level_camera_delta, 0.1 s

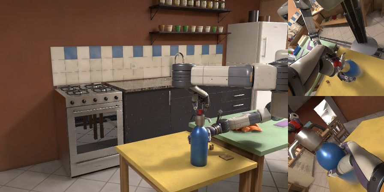R 294 501 1301, -35 21 -91, -93 0 36, 86, tips 15 -2 125, 21 102 125, 4 97 126, -12 98 123, -28 95 107. L 292 340 1298, 1 100 0, -100 1 10, 17, tips 15 -30 124, 24 -61 125, 6 -62 125, -10 -43 56, -22 -42 51. Base. Camera 641, 0 20 98, 100 1 0

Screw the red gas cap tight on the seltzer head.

R500500500500500499485t500530500i499492502m500488499r501495501l500501499 L500500500499554501485t501484495i499505498m500509496r500501500l501500500 B500500500
